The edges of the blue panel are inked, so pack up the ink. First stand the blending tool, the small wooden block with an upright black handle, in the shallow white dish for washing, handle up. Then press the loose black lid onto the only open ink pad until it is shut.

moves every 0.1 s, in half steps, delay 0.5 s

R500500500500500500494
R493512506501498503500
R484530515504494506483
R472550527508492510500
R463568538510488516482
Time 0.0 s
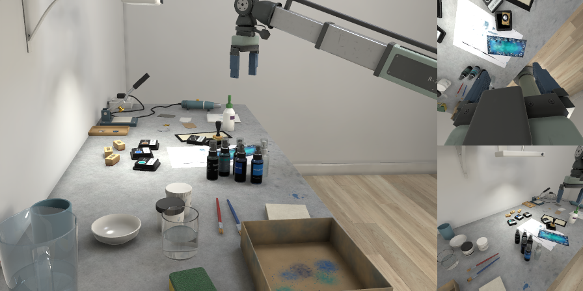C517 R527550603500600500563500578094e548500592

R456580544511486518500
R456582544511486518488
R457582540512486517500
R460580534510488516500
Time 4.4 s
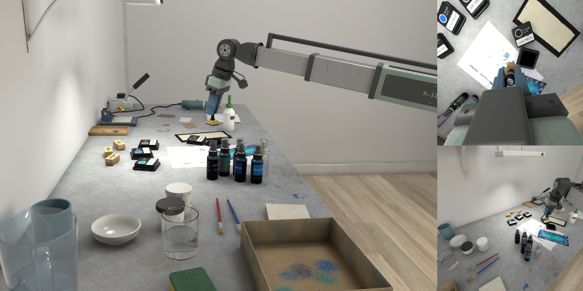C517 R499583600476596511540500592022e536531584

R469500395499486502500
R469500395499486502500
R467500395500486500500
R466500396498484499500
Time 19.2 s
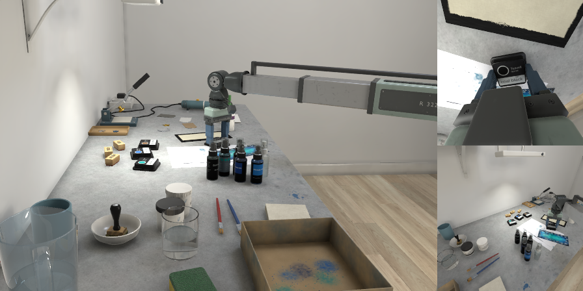C517 R506614617500600501573500568064e528556605

R500506500
R500498500
R500492500
R500492500
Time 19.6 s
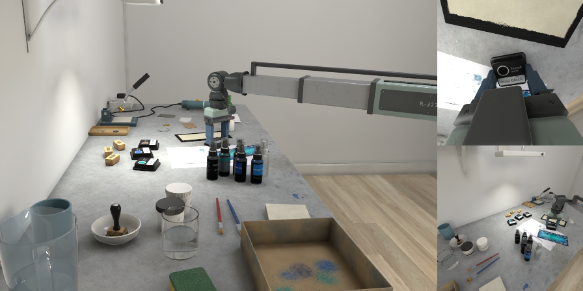C517 R506614617500600501573499568064e528557605

hold
hold
R500502500
R500506500500500500515
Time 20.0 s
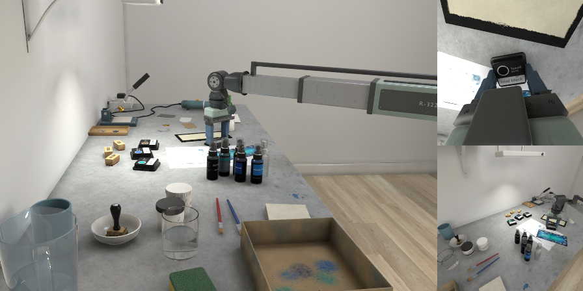C517 R506614617500600501573500568064e528556605

hold
hold
hold
hold
hold
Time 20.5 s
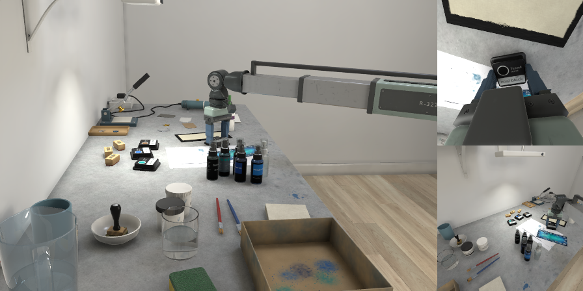C517 R506614617500600501573500568064e528556605

R500496500
R500474500
R500444500500500500510
R500416500
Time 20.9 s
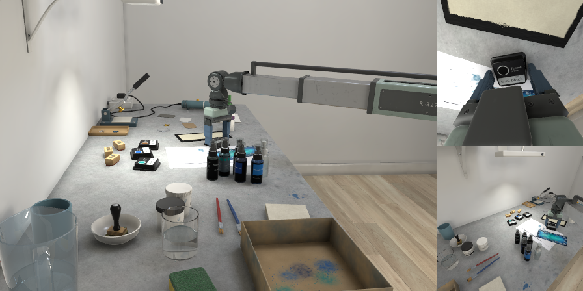C517 R506614617500600501573500568079e528556605

R500404500500500500515
R501418498
R501436498
R500466500
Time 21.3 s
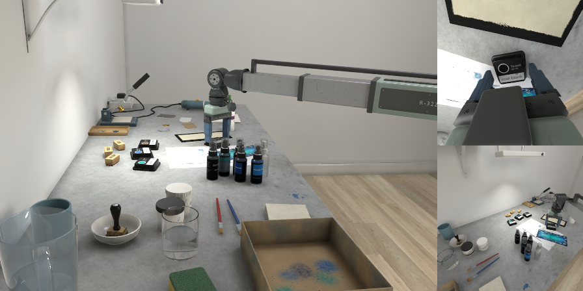C517 R506610617500600501573500568079e528554605

hold
hold
hold
hold
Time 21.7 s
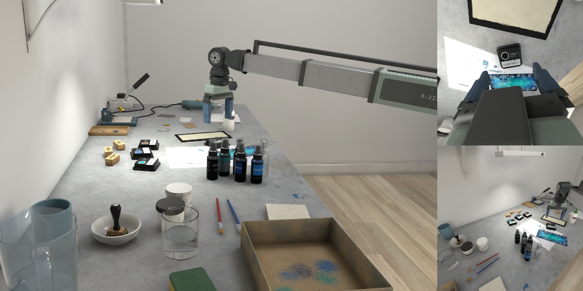C517 R506592617500600501573500568094e528538605

hold
hold
hold
hold
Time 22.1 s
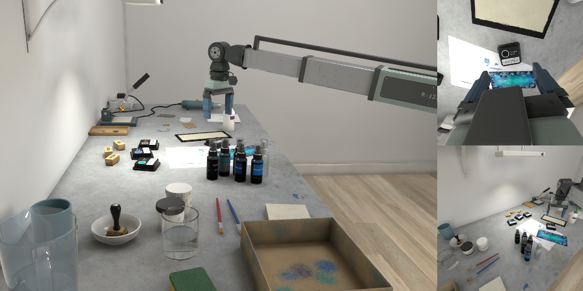C517 R506589617500600501573500568094e528534605

hold
hold
hold
hold
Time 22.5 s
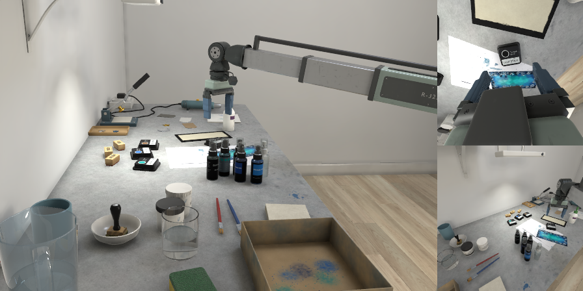C517 R506589617500600501573500568094e528534605

done
